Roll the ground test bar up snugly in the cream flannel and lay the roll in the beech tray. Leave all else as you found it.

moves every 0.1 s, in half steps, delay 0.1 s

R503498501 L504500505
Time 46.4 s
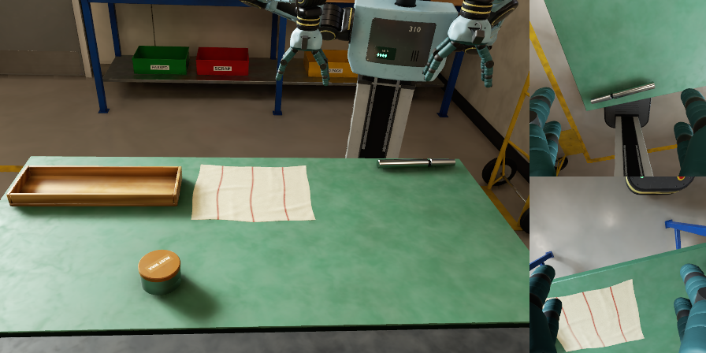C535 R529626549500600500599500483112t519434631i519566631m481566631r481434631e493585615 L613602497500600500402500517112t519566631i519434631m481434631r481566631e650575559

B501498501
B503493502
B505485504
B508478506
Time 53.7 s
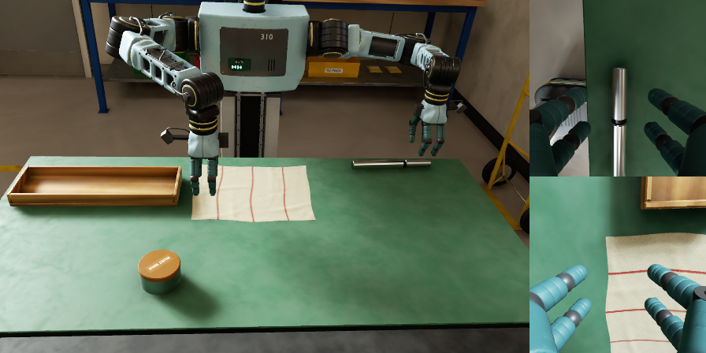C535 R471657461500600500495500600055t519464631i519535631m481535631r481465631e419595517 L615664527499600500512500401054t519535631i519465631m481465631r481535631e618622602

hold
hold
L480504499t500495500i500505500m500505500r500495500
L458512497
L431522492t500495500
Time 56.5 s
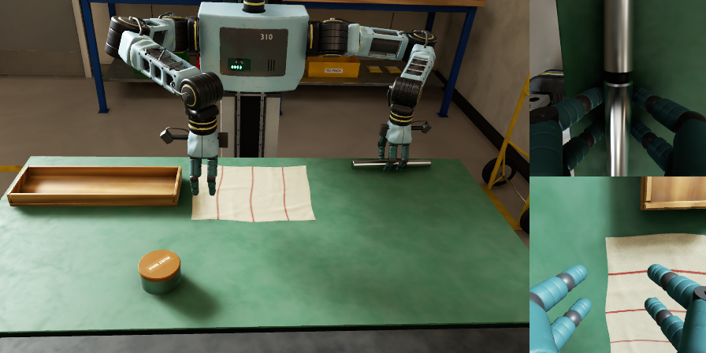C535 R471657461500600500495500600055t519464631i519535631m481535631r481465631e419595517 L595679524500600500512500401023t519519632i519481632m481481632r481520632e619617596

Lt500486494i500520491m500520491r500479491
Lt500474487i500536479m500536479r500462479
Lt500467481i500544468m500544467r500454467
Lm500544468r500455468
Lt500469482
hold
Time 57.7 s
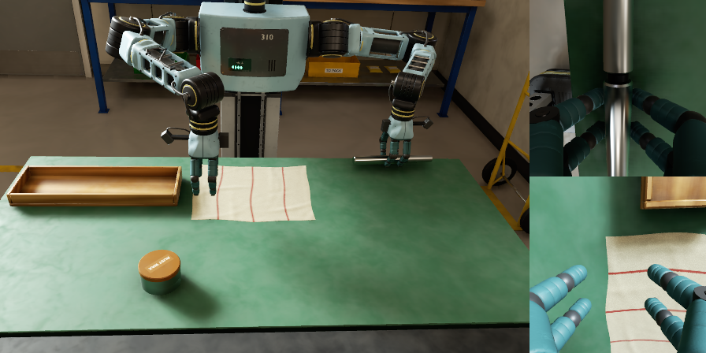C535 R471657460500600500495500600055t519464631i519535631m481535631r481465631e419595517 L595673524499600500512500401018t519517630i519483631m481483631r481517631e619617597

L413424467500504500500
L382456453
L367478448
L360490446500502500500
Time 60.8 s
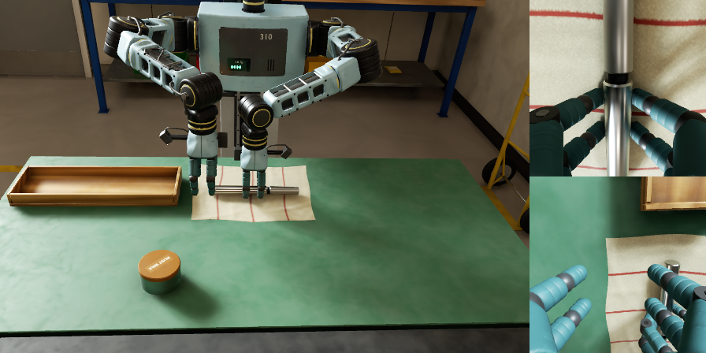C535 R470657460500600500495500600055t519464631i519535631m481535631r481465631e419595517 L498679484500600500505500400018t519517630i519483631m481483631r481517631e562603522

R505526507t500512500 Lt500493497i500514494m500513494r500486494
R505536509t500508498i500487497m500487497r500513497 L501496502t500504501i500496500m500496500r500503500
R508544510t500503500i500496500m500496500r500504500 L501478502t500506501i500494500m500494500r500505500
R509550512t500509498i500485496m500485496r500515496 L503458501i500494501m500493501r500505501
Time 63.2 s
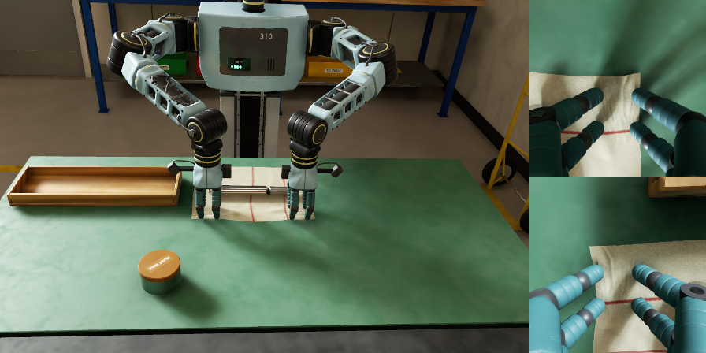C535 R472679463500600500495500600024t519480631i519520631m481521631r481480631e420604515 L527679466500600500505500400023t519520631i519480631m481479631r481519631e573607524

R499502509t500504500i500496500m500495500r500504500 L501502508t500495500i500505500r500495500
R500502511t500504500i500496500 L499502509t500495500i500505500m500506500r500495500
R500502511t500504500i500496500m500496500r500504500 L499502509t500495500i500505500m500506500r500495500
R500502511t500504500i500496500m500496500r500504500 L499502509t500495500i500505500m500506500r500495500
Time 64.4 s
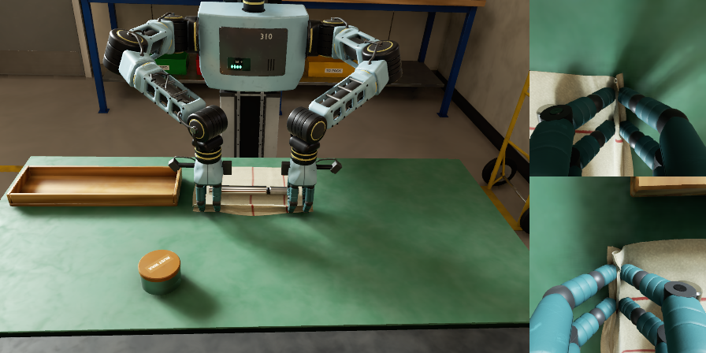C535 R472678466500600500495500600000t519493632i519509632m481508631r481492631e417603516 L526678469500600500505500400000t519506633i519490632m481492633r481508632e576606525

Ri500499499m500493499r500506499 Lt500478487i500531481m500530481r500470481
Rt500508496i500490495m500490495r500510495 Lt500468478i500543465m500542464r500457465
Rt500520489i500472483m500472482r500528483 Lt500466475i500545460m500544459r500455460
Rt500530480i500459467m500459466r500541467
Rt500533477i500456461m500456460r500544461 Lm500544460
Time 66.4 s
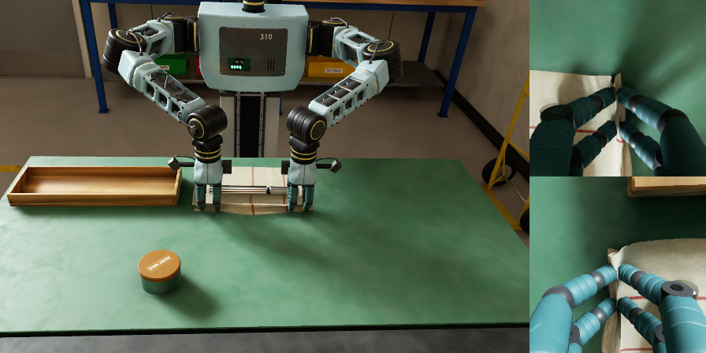C535 R472678467500600500495500600000t518493631i519507632m481507632r481492632e417603516 L526678470500600500506500400000t519506632i519491632m481494632r481508632e576605526

R497452548500498500500 L498450552
R495458560 L496456563
R495474566e468476516 L496472568
R495490566e471480515 L496492568
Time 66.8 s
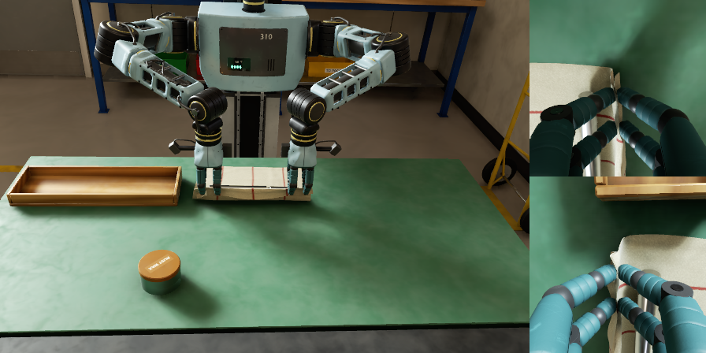C535 R472670474500600500494500600000t519493631i519507632m481507632r481492632e412599518 L526670478500600499505499400000t519506632i519491632m481494632r481508632e581601528

R495504562 L498506563
R496512553 L499516554
R498518541 L498520541
R498520529 L498522529
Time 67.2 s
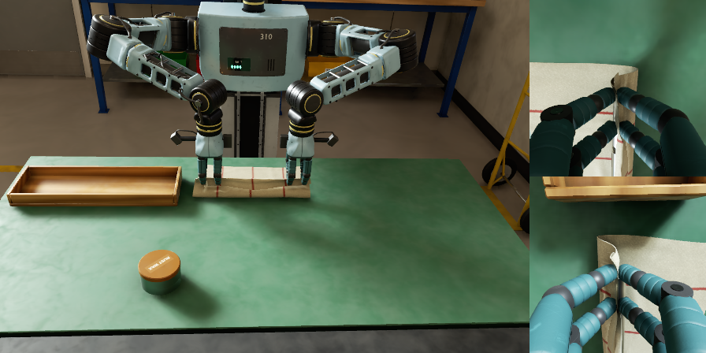C535 R471671484500600500494500600000t519493631i519507632m481507632r481492632e407596521 L525671487500600499506499400000t519506632i519491632m481494632r481508632e586599531

R498518518 L498518518
R499512509
hold
hold
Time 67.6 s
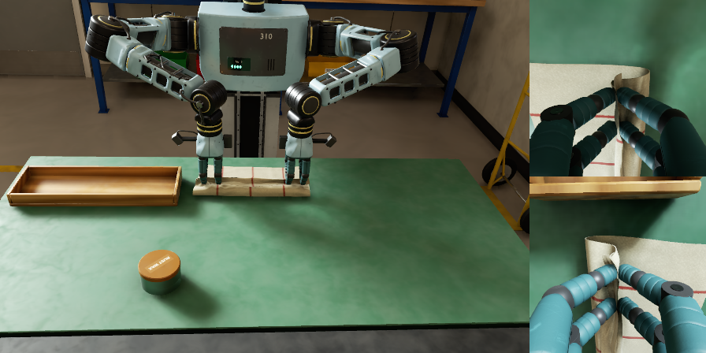C535 R471673487500600500494500600000t519493631i519507632m481507632r481492631e406597521 L525673490500600499505499400000t519506632i519491632m481494632r481508632e587600532

hold
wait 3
R500500500500500500500 L500500500
hold
hold
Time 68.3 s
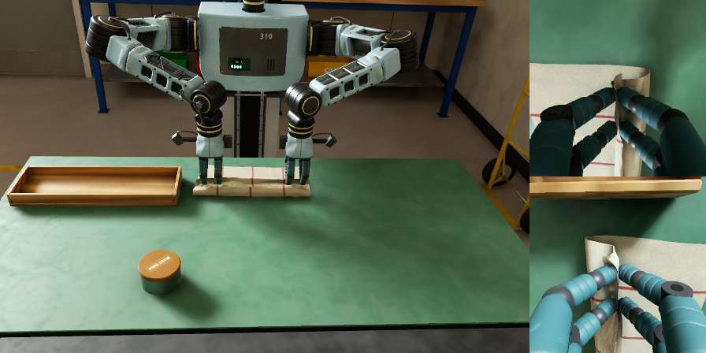C535 R471673487501600500494500600000t519493631i519507632m481507632r481492631e406597521 L525673490500600500505500400000t519506632i519491632m481494632r481507632e587600532

hold
hold
R501500502
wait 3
Rt500530479i500458464m500458463r500541465 Lt499469477i500543463m500541463r500457463
Rt500517489i500473481m500473480r500526481 Lt499483489i500528481m500526481r500472481
Rt500496498i500501496m500501495r500500496 Lt499506498i500501496m500499496r500500496
Rt500485500i500516500m500516499r500485500 Lt499517499i500486499m500484499r500515499
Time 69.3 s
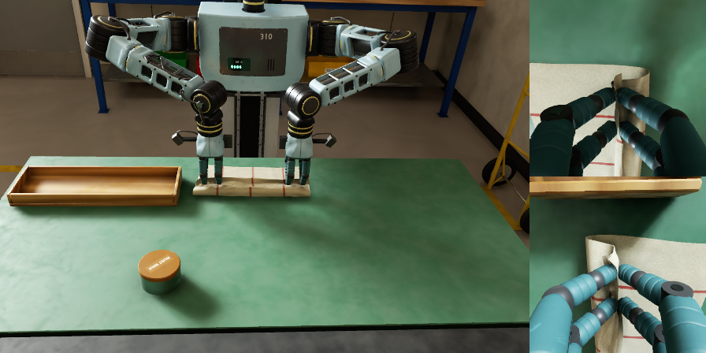C535 R471673487501600500494500600000t519492631i519507632m481507632r481492631e406597521 L525673490500600500505500400000t519506631i519491632m481493632r481507632e587600532

Rt499483501i500518500m500518500r500482501 Lt499519500i500483500m500482500r500518500
R499498503r500482502 L499498503r500519501
Rt500495501i500507501m500507501r500485502 Lt500505501i500493501m500493501r500517501
Ri500502500m500501500r500488501 Li500499500r500513500
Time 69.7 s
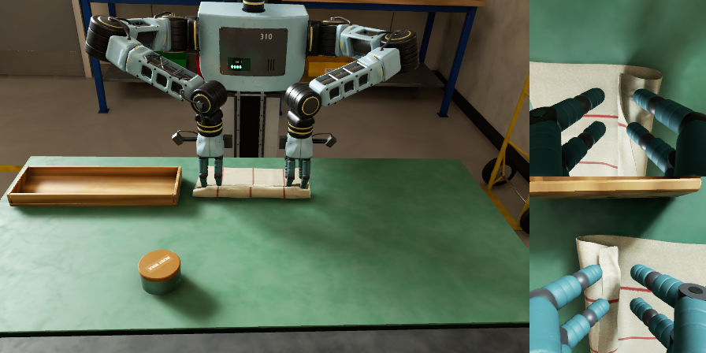C535 R471673487501600500494500600029t518477631i519522631m481522631r481481630e406597521 L525673490500600500505500400029t518524631i519478631m481478631r481519630e587600532

R500502500t500501500 Lt500498500i500504499m500504499r500500501
R498506501m500499500r500493501 L501502502t500493498i500512497m500512497r500487498
R499508503 L501504504t500488496i500519493m500519493r500478494
R498506505501500502500t500503499i500497499m500497499r500499500 L502504506500498500500t500501501i500497501m500497501r500500501
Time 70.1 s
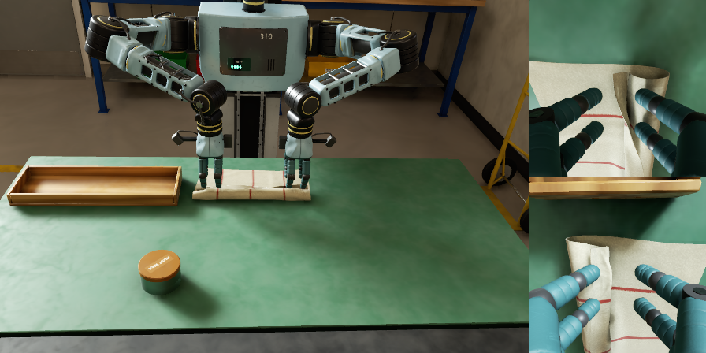C535 R471673487501600500494500600031t518476631i519523631m481523631r481474630e405597521 L525673490500600500505500400026t518522631i519480630m481480630r481523630e587600532

R498504507t500506498i500492498m500492498r500506499 L501502508
R499504509t500509497i500487496m500487496r500512497 L499500509t500507502
R499502513t500507498i500489497m500489497 L499498515
R499500526t500503500i500495499m500495499r500506499 L498498524
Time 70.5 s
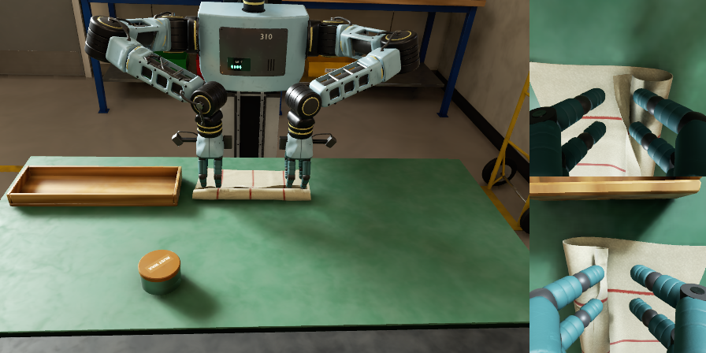C535 R471674487500600500494500600019t518482629i519517629m481517629r481479629e405597521 L525674491500600500506500400027t518522631i519479631m481479631r481521631e587600532

R496498536i500500501m500501501r500500501 L498498535
R497498544t500492502i500511503m500511503r500493503 L498500541
R497500548t500492502i500511503m500511503r500492503 L498502546
R498504556 L496504553
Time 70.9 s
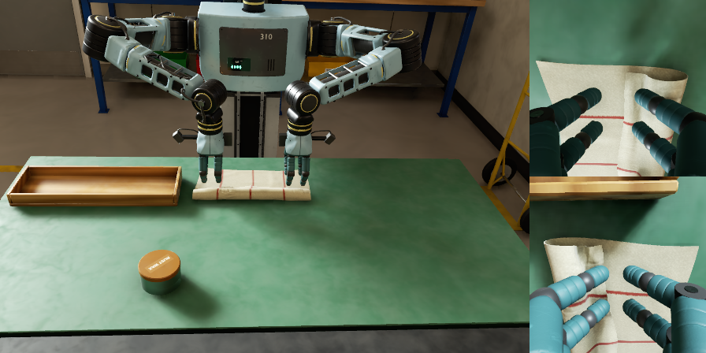C535 R470674492500600500494500600014t518484630i519514629m481514629r481483629e403597522 L525674495500600500506500400030t518523631i519477631m481477631r481523631e589600533

R498506563e486492509 L497506559
R498508567 L496508563
R497508565 L495508562
R497508559 L495508555
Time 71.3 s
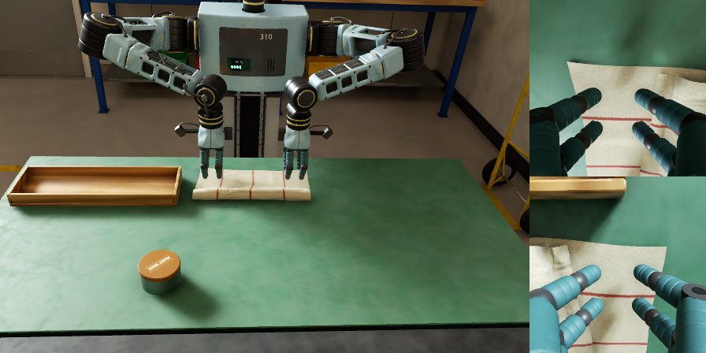C535 R470674501500600500494500600029t518477631i519523631m481522631r481477631e401596524 L524675504500600499506499400030t518523631i519477631m481477631r481523631e592600535

R498506546 L497506544
R498502529
L499502513
hold
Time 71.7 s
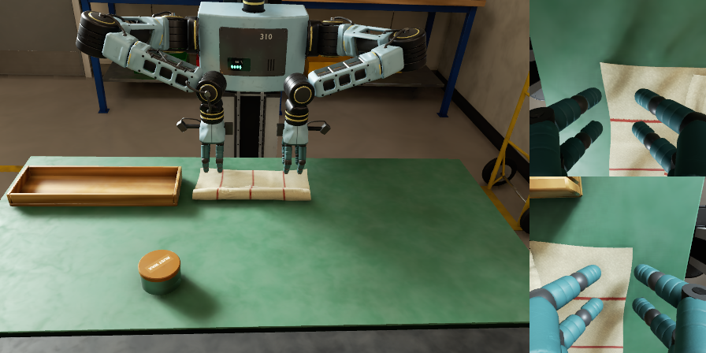C535 R470676509500600500493500600030t518477631i519523631m481523631r481477631e399596525 L524676512500600499506499400030t518523631i519477631m481477631r481523631e593600536

R501500502
hold
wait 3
R503500501 L503500501
hold
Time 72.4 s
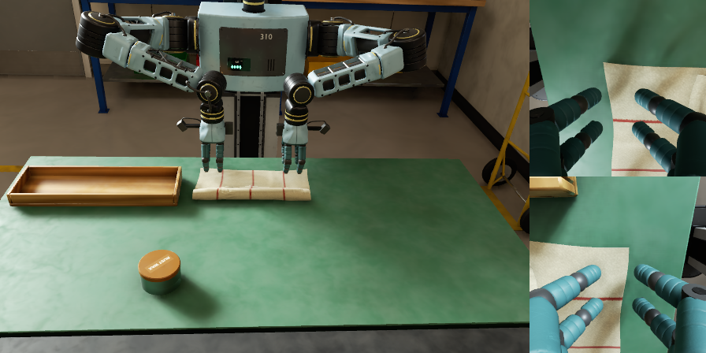C535 R470676510500600500493500600030t518477631i519523631m481523631r481477631e399596525 L524676512500600500506500400030t518523631i519477631m481477631r481523631e593600536

hold
hold
hold
R499502492500502500500 L501502491
R501506480 L502504478500502500500
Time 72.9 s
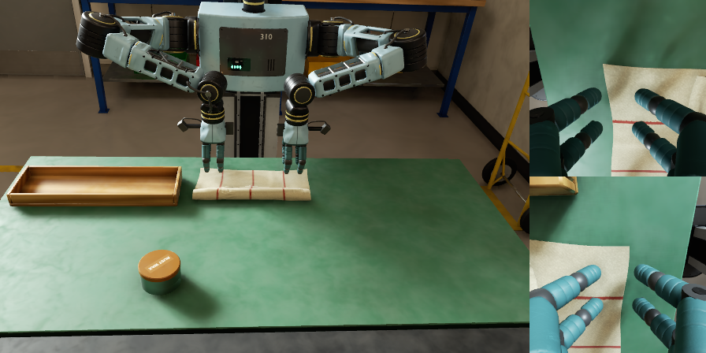C535 R470676510500600500494500600030t518477631i519523631m481523631r481477631e399596525 L524676512500600500506500400030t518523631i519477631m481477631r481523631e593600536

R501510474 L503508473
R502514476 L503510475
R501514487 L503514484
R500514496 L502514493
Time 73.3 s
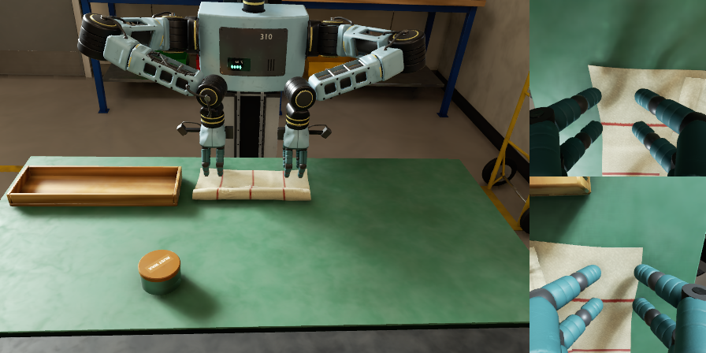C535 R470677506500600501494499600030t518477631i519523631m481523631r481477631e400597524 L524677508500600500505500400030t518523631i519477631m481477631r481523631e593601536

L500510500
hold
hold
hold
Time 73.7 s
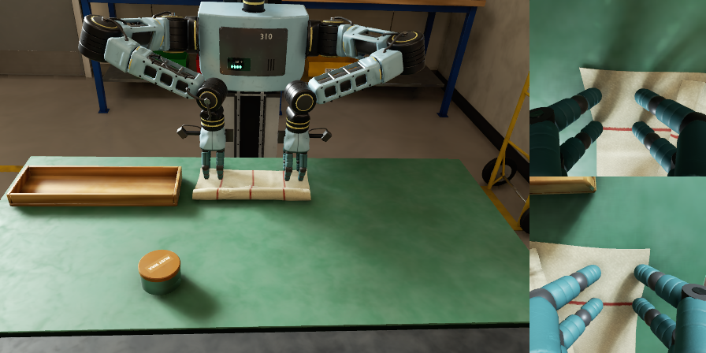C535 R470679505500600500494500600030t518477631i519523631m481522631r481477631e401598523 L525679507500600500505500400029t518523631i519478631m481477631r481523631e592602535

R498504501t500505500i500495500m500495500r500505500 Lt500495500i500505500m500505500r500495500
R499504498 L500502500
Rt500505500 L501502497t500495500m500505500r500495500
R499502496t500505500i500495500m500495500r500505500 L500502494t500495500i500505500m500505500r500495500
R500502494t500505500i500496500m500496500r500505500 L500502494t500495500i500504500m500505500r500495500
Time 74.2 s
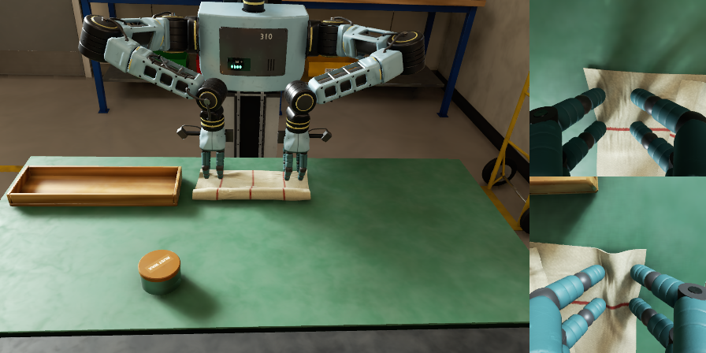C535 R470679505500600500494500600022t518481631i519519631m481519631r481480631e401598523 L525679507500600500505500400021t518519631i519481631m481481631r481520631e592602535

R500502494t500505500i500496500m500496500 L500502494t500495500i500504500m500505500r500495500
R500502494t500505500i500496500m500496500r500505500 L500502494t500495500i500504500m500505500r500495500
R500502494t500505500i500496500m500496500r500504500 L500502494t500495500i500504500m500505500r500495500
R500502494t500505500i500496500m500496500r500504500 L500502494t500495500i500504500m500505500r500495500
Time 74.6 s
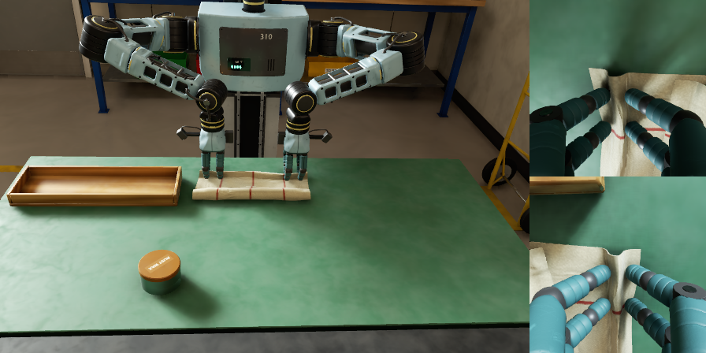C535 R470679503500600500494500600012t518487631i519514631m481514631r481485631e401598523 L525679505500600500505500400011t518513631i519486631m481487631r481515631e592602535

R500504494t500505500i500496500m500496500r500504500 L500502494t500495500i500504500m500505500r500495500
R500502494t500505500i500496500m500496500r500504500 L500504496t500495500i500504500m500505500r500495500
Rt500505500i500496500m500496500r500504500 L500502496t500495500i500504500m500505500r500495500
R499502496t500505500i500496500m500496500r500504500 Lt500495500i500504501m500501500r500494500
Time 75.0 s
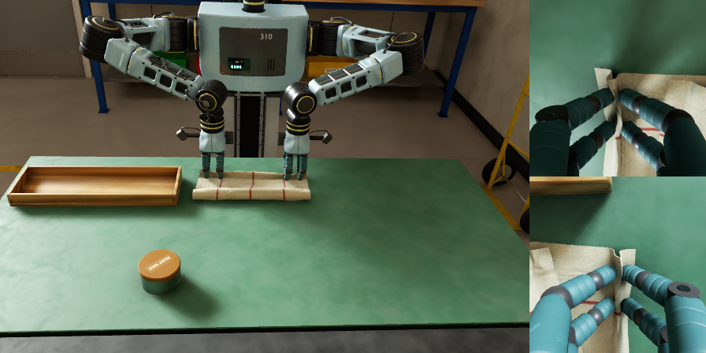C535 R470679502500600500494500600001t518492631i519510631m481510631r481490631e402598523 L525679504500600500505500400001t518507631i519490631m481490631r481510631e591602535

Rt500505500i500495500m500495500r500505500 L501504497t500494499i500505500
Rt500506500m500494500r500505500 Lt500494499i500506499r500493499
Rt500501499i500498499m500499499r500505500 Lt500491496i500512495m500513495r500488495
Rr500506500 Lt500480488i500530482m500532482r500471482
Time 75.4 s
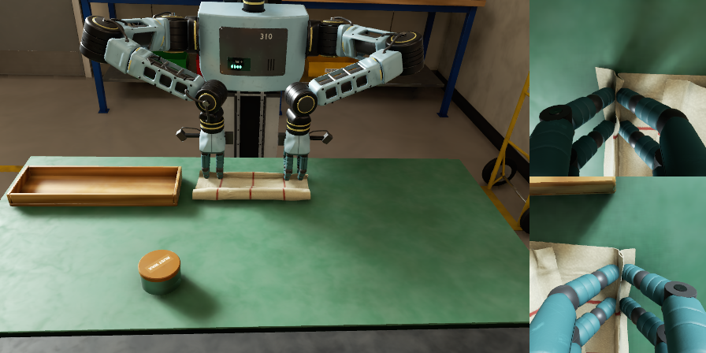C535 R470678501500600500494500600000t518495632i519510632m481509632r481492632e402598523 L525678504500600500506500400000t518506632i519490632m481489632r481507632e591602535

R499506503r500507499 Lt500470478i500543466m500544466r500460466
Rt500515493i500480490m500479490r500519490 Lt500467475i500546460m500546460r500457460
Rt500526484i500465476m500462475r500533475
R499502503t500534475i500455461m500453460r500542460 L500502500
R499488496 L500488496
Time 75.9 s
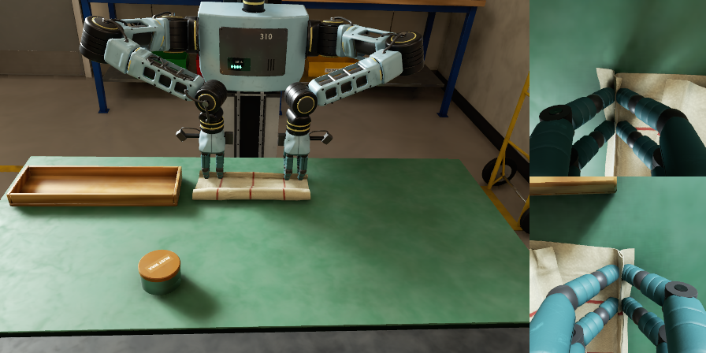C535 R470678501500600500494500600000t518495632i519510632m481510632r481495632e401598523 L525678503500600500506500400000t518505632i519491632m481491632r481506632e591602534

R500472487 L501472487
R501456470 L502454471
R501446452498502501500 L503446456
R504446437 L503446441
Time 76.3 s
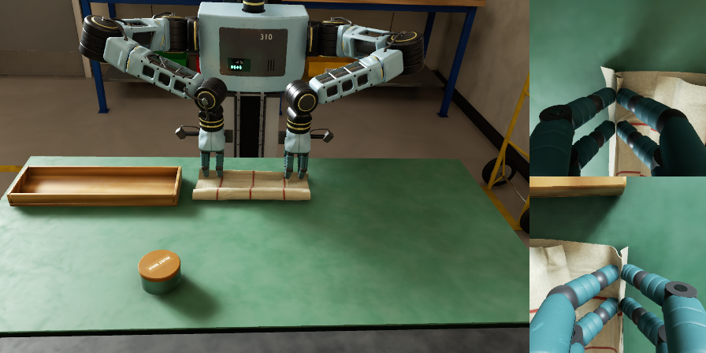C535 R470675499500600500494500600000t518495632i519509631m481510632r481495632e401597523 L525675501500600500506500400000t518505632i519491632m481491632r481506632e591601535

R503452424e526488490 L503450428
R504466415e533494485 L503462418
R503478411e540502481 L503476411
R503494411e543510479 L505492411
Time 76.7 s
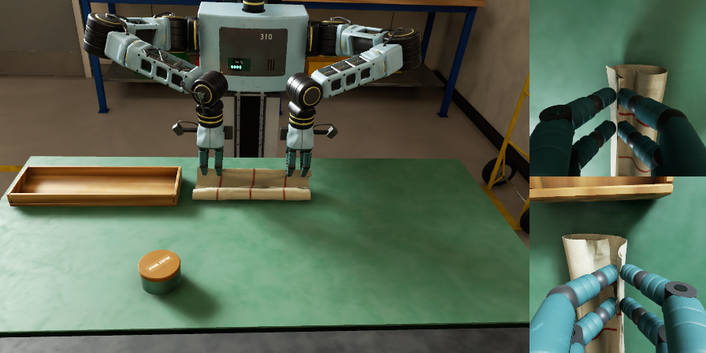C535 R471667487500600500495500600000t518495632i519509631m481510632r481495632e405595522 L525667490500600500505500400000t518505632i519491632m481491632r481506632e588599533

R504504413 L504504415
R502516426 L505516428
R503522441 L504522443
R501528457 L503528456
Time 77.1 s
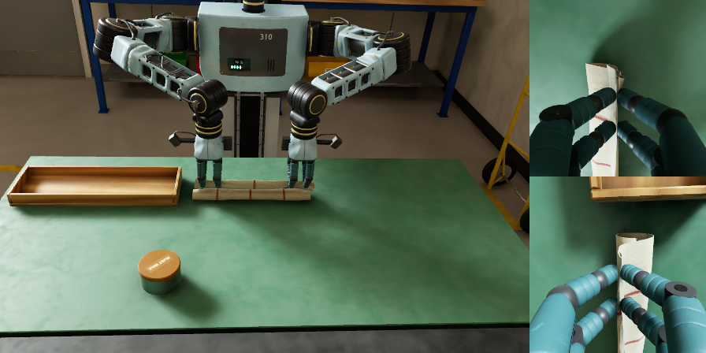C535 R472667473500600501495499600000t518495632i519509631m481510632r481495632e412597518 L526667476500600501505501400000t518505632i519491632m481491632r481506632e581601528

R501530468 L501530468
R501524480 L500522478
hold
hold
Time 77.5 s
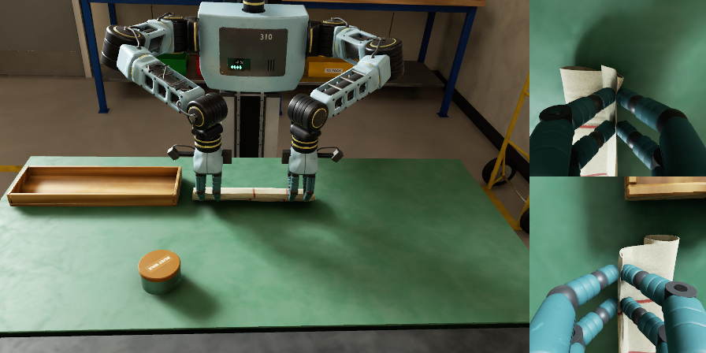C535 R472671466500600500495500600000t518495632i519509631m481510632r481495632e416601517 L526671469500600501505501400000t518505632i519491632m481491632r481506632e576604526

L501500502
Li500545461
hold
hold
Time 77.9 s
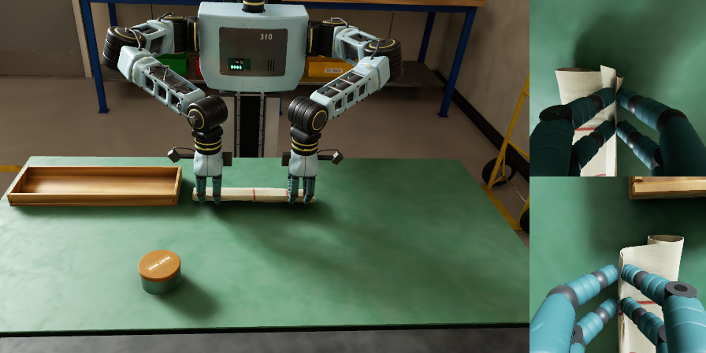C535 R472672466500600500495500600000t518495632i519509631m481510632r481495632e417602516 L526672469500600500505500400000t518505632i519491632m481491632r481506632e576604526

Rt500529479i500459467m500458466r500538466 Lt500472479i500541466m500542466r500462466
Rt500509492i500480486m500479486r500517486 Lt500491492i500521486m500521486r500482486
Rt500485499i500509498m500508498r500487498 Lt500516499i500491498m500491498r500513498
Rt500478500i500521500m500521500r500476500 Lt500522500i500479500m500479499r500524500
Rt500473501i500526502m500525501r500473501 Lt500526501i500474501m500475500r500527501
Rt500485501i500518502m500519501r500481501 Lt500515500i500482501m500482501r500519501
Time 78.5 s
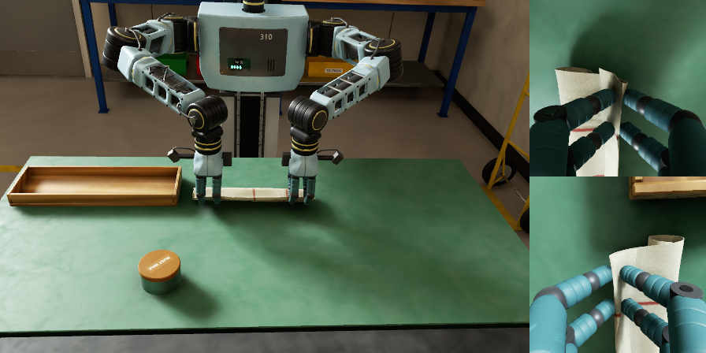C535 R472672466500600500495500600014t518484630i519514629m481514630r481486630e417602516 L526672468500600500505500400014t518517630i519487630m481486630r481513630e576604526

Rt500495500i500507500m500507500r500493500 Lt500505500i500493500m500493500r500507500
R499498503
R498498501m500499500 L501498502m500501500
R499498498 L501498497
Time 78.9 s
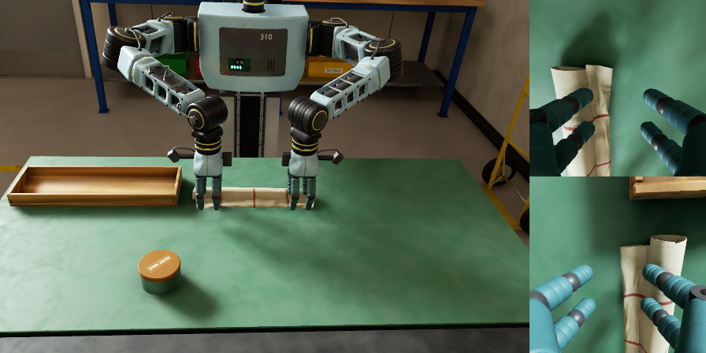C535 R472672466500600500495500600045t518470631i519530631m481531631r481469631e416602516 L526672468500600500505500400045t518531631i519470631m481469631r481531631e576604526

R500496496 L500496494
R502496493 L499496492
R500494494 L500486494
R500488494 L500474496
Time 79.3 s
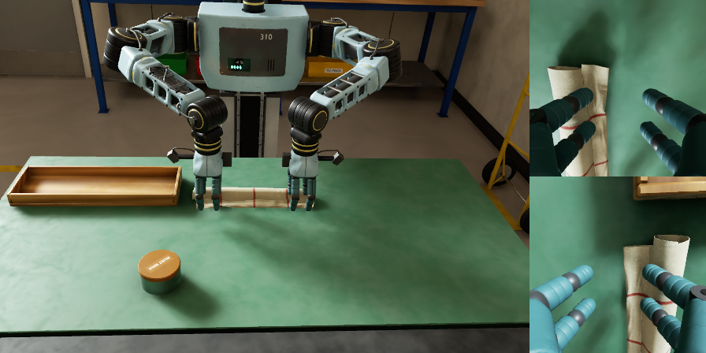C535 R472672465500600500495500600045t518470631i519530631m481531631r481469631e417602516 L526671467500600500505500400044t518530631i519470631m481470631r481531631e575604526

R501476497 L508456503
R504458500 L522442513
R519454512e511478502 L547436529
R542462527e523480498 L575438545
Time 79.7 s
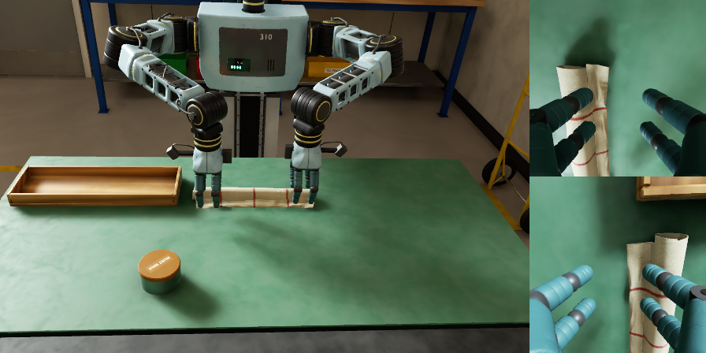C535 R472668464500600500495500600045t518470631i519530631m481531631r481469631e418601516 L528665468500600500505500400044t518530631i519470631m481470631r481531631e576602526

R569478540e537486495 L597444559
R588492552e548492492 L610446565
R596500556e555496492 L613448568
R593504555e557500493 L610450565
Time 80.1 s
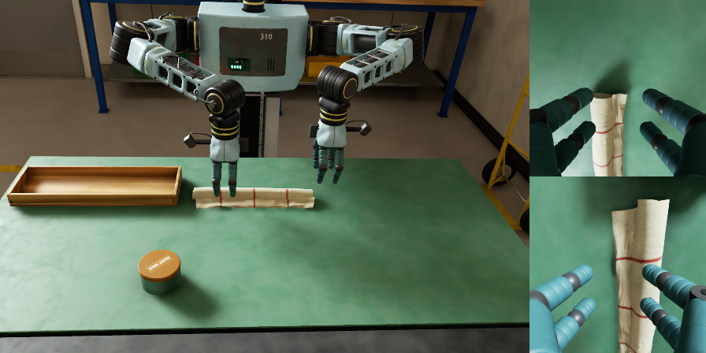C535 R483664470499600500495500600045t518470631i519530631m481531631r481469631e422598516 L544655476500600499505499400044t518530631i519470631m481470631r481531631e590597535

R580504547e552500495 L595456558
R561502537 L575464546
R540500526 L549476533
L524486519
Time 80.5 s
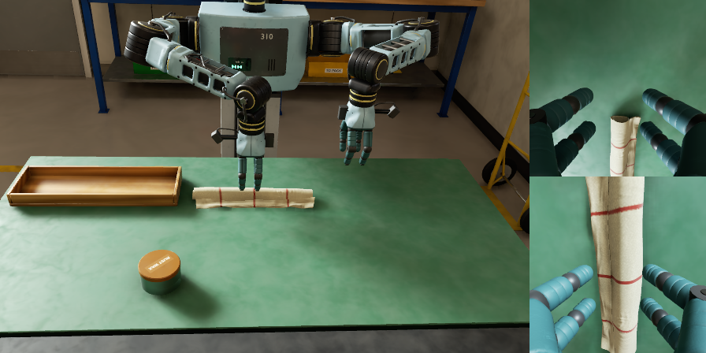C535 R497665477499600500495500600045t518470631i519530631m481531631r481469631e430597515 L559648485499600499505499400044t518530631i519470631m481470631r481531631e603596547

L507494508
R499500503
hold
hold
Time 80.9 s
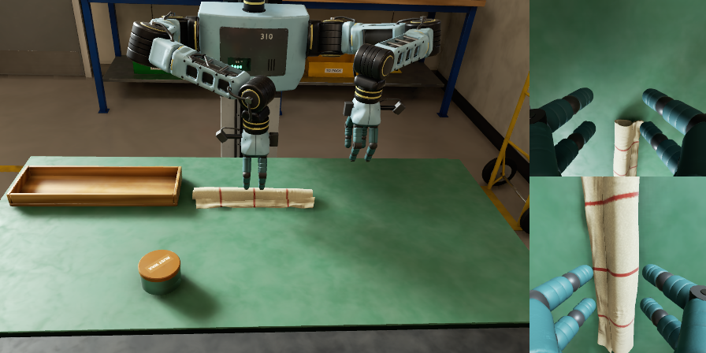C535 R498665478500600500495500600045t518470631i519530631m481531631r481469631e432597515 L561647487500600500505500400044t518530631i519470631m481470631r481531631e605596550

hold
hold
hold
R494498502 L497498503
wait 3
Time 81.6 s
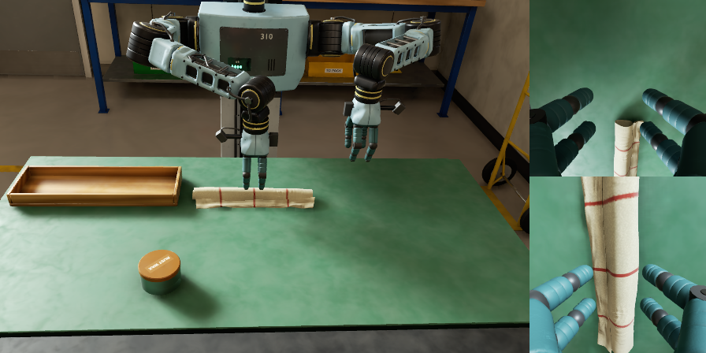C535 R498665478500600500495500600045t518470631i519530631m481531631r481469631e432597515 L561647487500600500505500400044t518530631i519470631m481470631r481531631e605596550

hold
R498514507
R498530511500502500500
R498546511
R497552510
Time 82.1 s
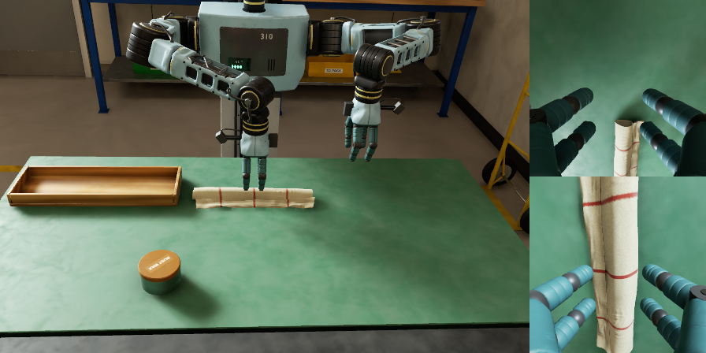C535 R498667479500600500496500600045t518470631i519530631m481531631r481469631e432598515 L561647487500600500505500400044t518530631i519470631m481470631r481531631e605596550

R498548505
R498538505
R499530503
R499522503e508506499
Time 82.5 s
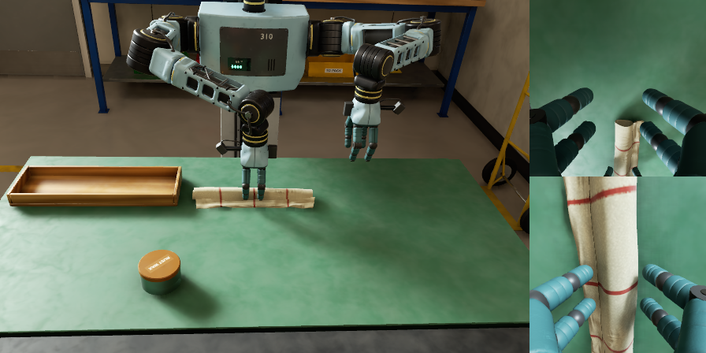C535 R498675480499600500496500600045t518470631i519530631m481530631r481469631e432602514 L561647487500600500505500400044t518530631i519470631m481470631r481531631e605596550

R497516503
hold
hold
R498498501
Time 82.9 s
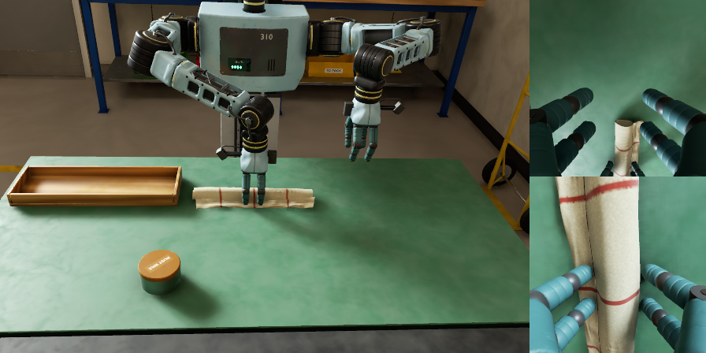C535 R498678480499600500496500600045t518470631i519530631m481530631r481469631e432602514 L561647487500600500505500400044t518530631i519470631m481470631r481531631e605596550

R498498501
hold
Rt500505500i500495500m500495500r500505500
hold
Rt500505500m500495500r500505500
Rt500505500i500495500m500495500r500505500
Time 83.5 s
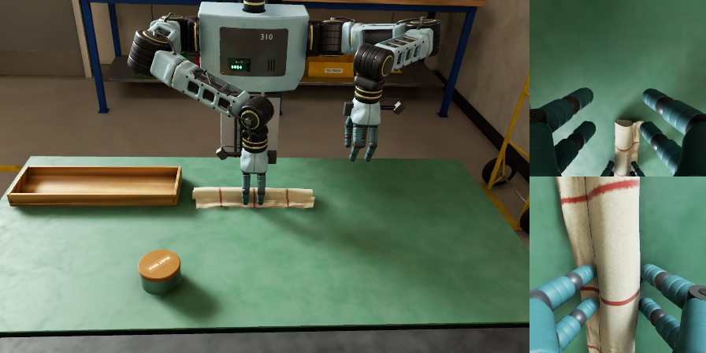C535 R498678480500600500496500600039t518473631i519528631m481528631r481472631e433602514 L561647487500600500505500400044t518530631i519470631m481470631r481531631e605596550

Rt500505500i500495500m500495500r500505500
Rt500505500m500495500r500505500
Rt500505500i500496500m500495500r500505500
Rt500506500i500496500m500495500r500505500
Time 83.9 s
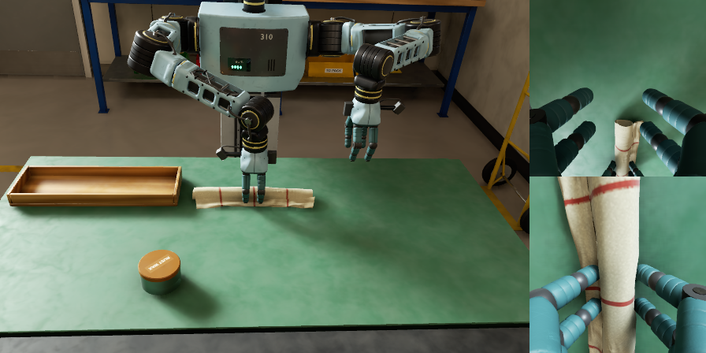C535 R498678480500600500496500600029t518478631i519523631m481523631r481478631e433602514 L561647487500600500505500400044t518530631i519470631m481470631r481531631e605596550

Rt500506500i500496500m500495500r500505500
Rt500501499i500495500m500494500r500506500
Rm500493499
Ri500494500m500498499r500502499
Ri500493500r500503499
Rt500501500i500493499
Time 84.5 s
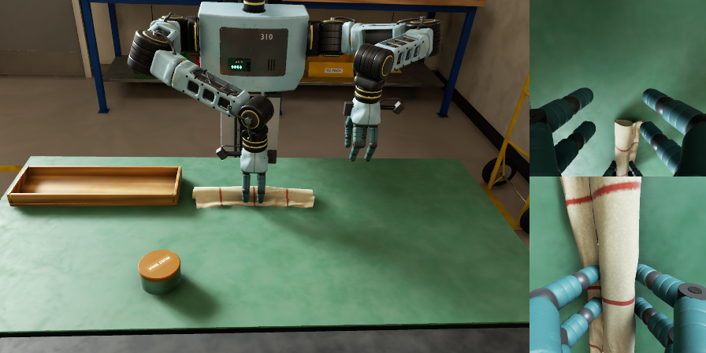C535 R498678480500600500496500600026t518478631i519520632m481521632r481478632e432602514 L561647487500600500505500400044t518530631i519470631m481470631r481531631e605596550

Rt500504499i500492497m500492498r500509497
Rt500511497i500482493m500482494r500519493
Rt500517494i500473488m500473489r500528488
Rt500519493i500471486m500472487r500530486
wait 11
R498478501
R498454501
R498418501
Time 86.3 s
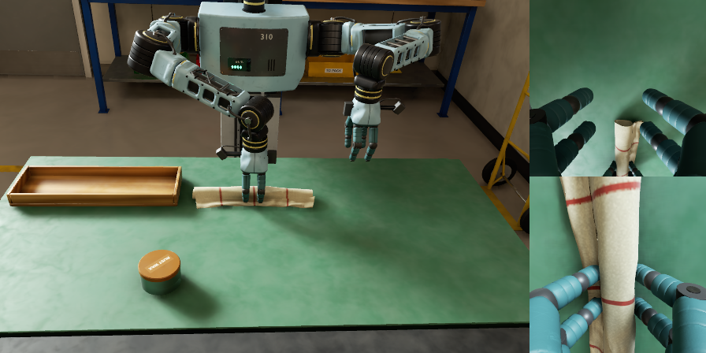C535 R498678480499600500496500600025t518479631i519520632m481520631r481479632e432602514 L561647487500600500505500400044t518530631i519470631m481470631r481531631e605596550

R497388503
R488362509e485444512
R475356512e475436518
R441380520e442444522
